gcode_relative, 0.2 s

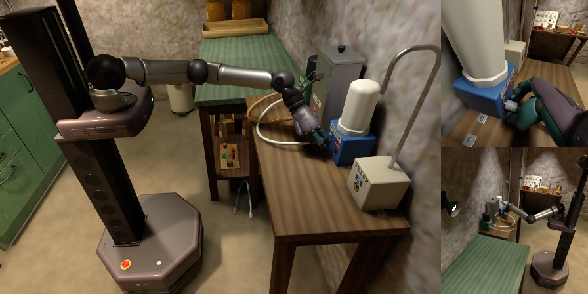R 752 -97 851, 54 0 -84, 0 -100 0, 29, tips 14 24 124, 22 68 125, 4 68 125, -10 41 60, -22 40 55. Base. Camera 433 -797 1402, -3 78 -62, 100 -2 -7

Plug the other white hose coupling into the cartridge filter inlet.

G91 G1 X-4.8 Y0.1 Z-1.7 A-0.1 B-3.8 C1.3 S27.7
M100 (middle) 1.3 0.2 0.0
M100 (ring) 0.1 0.8 4.1
M100 (little) 0.4 -0.5 2.1
